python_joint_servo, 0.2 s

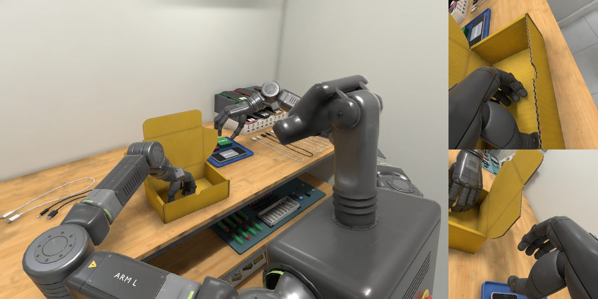R joints 108 49 -76 69 130 -65 -50, 646 -220 962, 15 34 -93, 38 84 38, 40, tips 15 19 125, 21 74 125, 4 75 125, -13 75 122, -28 76 109. L joints 104 32 -82 89 103 -66 -23, 552 43 844, -2 4 -100, -21 98 4, 56, tips 15 -11 125, 21 -82 125, 4 -83 125, -13 -83 121, -27 -85 109. Torso joints 135. Base. Camera -29 392 1384, 66 -59 -47, -66 -75 3
right.servo_j([1.888, 0.860, -1.332, 1.202, 2.262, -1.138, -0.869])
right.gripper.move(0.040)
right.move_thumb(0.015, 0.019, 0.125)
right.move_index(0.021, 0.074, 0.125)
right.move_middle(0.004, 0.075, 0.125)
right.move_ring(-0.013, 0.075, 0.122)
right.move_little(-0.028, 0.076, 0.109)
left.servo_j([1.817, 0.566, -1.429, 1.560, 1.806, -1.154, -0.395])
left.gripper.move(0.056)
left.move_thumb(0.015, -0.011, 0.125)
left.move_index(0.021, -0.082, 0.125)
left.move_middle(0.004, -0.083, 0.125)
left.move_ring(-0.013, -0.083, 0.121)
left.move_little(-0.027, -0.085, 0.109)
torso.move(0.135)
base.move(0.000, 0.000, 0.000)

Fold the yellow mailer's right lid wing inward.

right.servo_j([1.903, 0.803, -1.362, 1.212, 2.243, -1.078, -0.826])
right.move_little(-0.028, 0.077, 0.109)
left.servo_j([1.783, 0.570, -1.442, 1.575, 1.771, -1.122, -0.397])
left.move_ring(-0.013, -0.083, 0.122)
torso.move(0.134)
